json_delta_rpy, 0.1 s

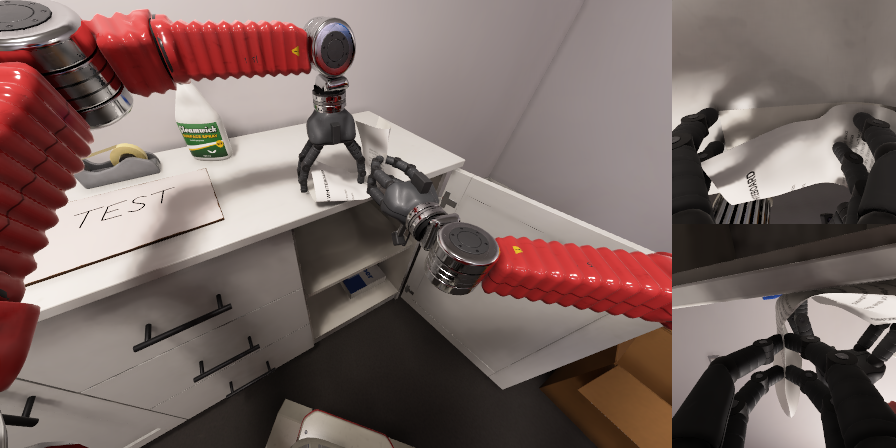R 606 44 881, 85 53 -1, -53 84 11, 0, tips 18 -5 147, 18 6 148, -18 7 148, -18 -7 148. L 615 151 837, 2 -3 -100, 50 -86 3, 126, tips 18 74 145, 18 -71 146, -18 -70 146, -18 61 150. Head 16 44. Camera 190 23 1119, 69 20 -70, 28 -96 0

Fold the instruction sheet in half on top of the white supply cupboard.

{"left": {"grip": 0.90, "ring": {"ring_x": 0.0, "ring_y": 1.8, "ring_z": -1.0}}}
